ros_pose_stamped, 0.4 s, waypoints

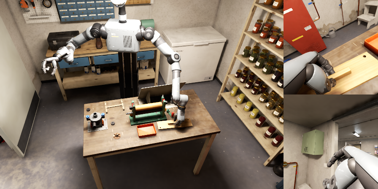R 594 -420 556, 81 14 -57, 52 -63 58, 19, tips 16 22 123, 26 70 125, 6 44 75, -13 40 67. L 499 497 53, -13 -29 -95, -94 -28 21, 8, tips 16 -37 122, 25 -60 124, 6 -61 124, -13 -40 60. Base. Camera 1562 309 1288, -74 -7 -66, -10 99 1
right_pose: {position: {x: 0.5942, y: -0.4202, z: 0.5559}, orientation: {x: 0.785, y: 0.408, z: 0.444, w: 0.142}}
right_gripper: {position: 0.0188}
right_thumb: {thumb_x: 0.0165, thumb_y: 0.0219, thumb_z: 0.1231}
right_index: {index_x: 0.0256, index_y: 0.0705, index_z: 0.1251}
right_middle: {middle_x: 0.0056, middle_y: 0.0439, middle_z: 0.0750}
right_ring: {ring_x: -0.0131, ring_y: 0.0403, ring_z: 0.0667}
left_pose: {position: {x: 0.4985, y: 0.4972, z: 0.0527}, orientation: {x: 0.798, y: -0.581, z: 0.036, w: 0.157}}
left_gripper: {position: 0.0075}
left_thumb: {thumb_x: 0.0162, thumb_y: -0.0366, thumb_z: 0.1220}
left_index: {index_x: 0.0247, index_y: -0.0600, index_z: 0.1245}
left_middle: {middle_x: 0.0056, middle_y: -0.0611, middle_z: 0.1242}
left_ring: {ring_x: -0.0133, ring_y: -0.0403, ring_z: 0.0597}
base: {forward: 0.0000, left: 0.0000, turn_left: 0.000}

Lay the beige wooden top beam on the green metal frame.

right_pose: {position: {x: 0.5930, y: -0.4208, z: 0.5564}, orientation: {x: 0.785, y: 0.408, z: 0.444, w: 0.142}}
right_gripper: {position: 0.0187}
right_thumb: {thumb_x: 0.0166, thumb_y: 0.0220, thumb_z: 0.1231}
right_index: {index_x: 0.0258, index_y: 0.0705, index_z: 0.1251}
right_middle: {middle_x: 0.0056, middle_y: 0.0440, middle_z: 0.0750}
right_ring: {ring_x: -0.0133, ring_y: 0.0403, ring_z: 0.0660}
left_pose: {position: {x: 0.4983, y: 0.4965, z: 0.0841}, orientation: {x: 0.798, y: -0.581, z: 0.036, w: 0.158}}
left_gripper: {position: 0.0000}
left_thumb: {thumb_x: 0.0241, thumb_y: -0.0764, thumb_z: 0.0991}
left_index: {index_x: 0.0227, index_y: -0.0359, index_z: 0.1134}
left_middle: {middle_x: 0.0056, middle_y: -0.0398, middle_z: 0.1128}
left_ring: {ring_x: -0.0132, ring_y: -0.0413, ring_z: 0.0575}
